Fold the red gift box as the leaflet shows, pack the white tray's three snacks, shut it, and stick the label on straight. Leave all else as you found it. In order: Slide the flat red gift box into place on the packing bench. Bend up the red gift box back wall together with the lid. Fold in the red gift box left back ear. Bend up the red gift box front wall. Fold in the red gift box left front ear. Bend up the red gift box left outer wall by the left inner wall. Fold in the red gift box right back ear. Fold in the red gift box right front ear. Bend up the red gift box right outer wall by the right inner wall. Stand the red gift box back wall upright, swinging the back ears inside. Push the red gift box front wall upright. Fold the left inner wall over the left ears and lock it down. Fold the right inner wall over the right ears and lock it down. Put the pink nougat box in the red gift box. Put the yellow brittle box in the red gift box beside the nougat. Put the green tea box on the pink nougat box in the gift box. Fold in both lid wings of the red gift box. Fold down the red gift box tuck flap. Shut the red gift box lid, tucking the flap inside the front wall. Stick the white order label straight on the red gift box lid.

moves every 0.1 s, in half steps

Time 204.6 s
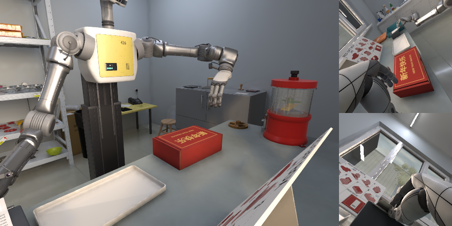C514 R406566329568538437528407475000t517543634i525556635m507556635r489554631e358560449 L555541466500600500550500587069t512491634i525407635m506406635r488406631e560481573

R482454517t500512495r500499499
R483446516t500512496m499495498
R487436513503500502500t500512496
R493428512507500507500t500512496
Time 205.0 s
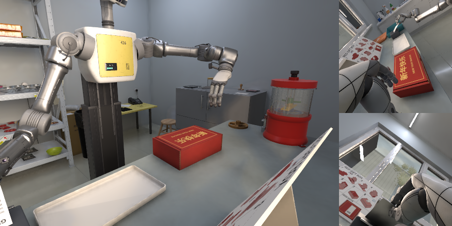C514 R403555332568539438529408474000t517544634i525556635m506556635r489552630e351559452 L555541466500600500550500587069t512491634i525407635m506406635r488406631e560481573

R502406513514500516500t500512496r500501501
R520396522518500520500t500512496
R554424543517500518500t500512496
R586466562512502512500t500512496r500499500
